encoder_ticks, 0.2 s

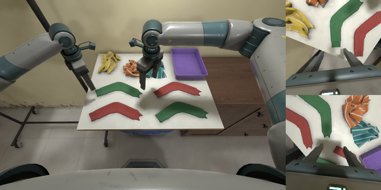R joints 86 21 -92 107 -96 87 -145, 548 -30 942, 3 1 -100, 78 -63 2, 86. L joints 62 49 -60 113 75 -102 -1, 557 284 927, 2 -1 -100, -85 -53 -1, 87. Torso joints 731. Base. Head 0 56. Camera 127 1 1443, 56 0 -83, 0 -100 0
3032,2292,999,3268,958,3039,399,86,2748,2610,1364,3335,2903,885,2039,87,731,0,0,2048,2048,2685

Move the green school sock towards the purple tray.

3005,2214,979,3190,942,3022,294,87,2744,2582,1338,3319,2886,888,1956,87,731,0,0,2048,2048,2685
